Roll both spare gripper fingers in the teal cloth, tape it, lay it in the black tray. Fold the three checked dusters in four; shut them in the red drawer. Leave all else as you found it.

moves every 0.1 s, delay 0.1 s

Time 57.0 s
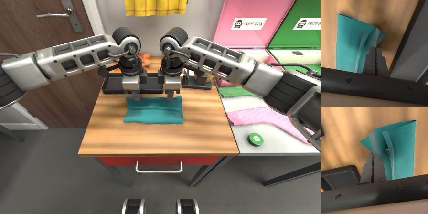C552 R508601340501600500500500400002e569554303 L477601340500600500499500600002e416546301 E500552

R500497489501500500500 L500496489
R500498489502500500500 L500498488502500500500
R500499488502500500500 L500499488502500500500
R500500488502500500500 L500501488502500500500
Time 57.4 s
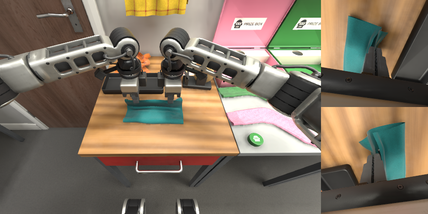C552 R508599335500600502500502400002e572554302 L477599335500600502499498600002e413546300 E500552

R500502489502500500500 L500502489502500500500
R500503489502500500500 L500503489502500500500
R500503489502500500500 L500503489502501500500
R500504491502500500500 L500504491502500500500
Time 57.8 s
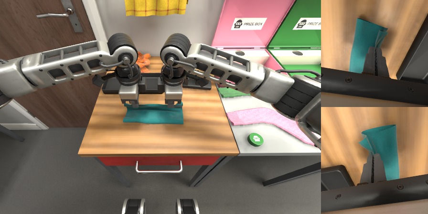C552 R508600330500600506500506400002e574556300 L477600330500600506499494600002e410547298 E500552

R500505493502500500500 L500504492502500500500
R500505493 L500505493
R500504493502500500500 L500505493501500500500
R500505493 L500505493502500500500
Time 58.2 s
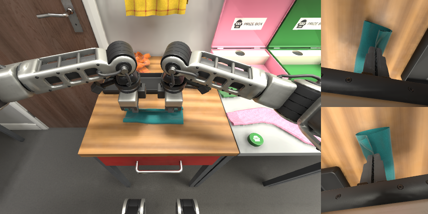C552 R508602327500600508500508400002e575557299 L477601327500600508500492600002e409548297 E500552

R500505492501500500500 L500504493
R500504491 L500504492
R500502491 L500503490
R500502490 L500502489
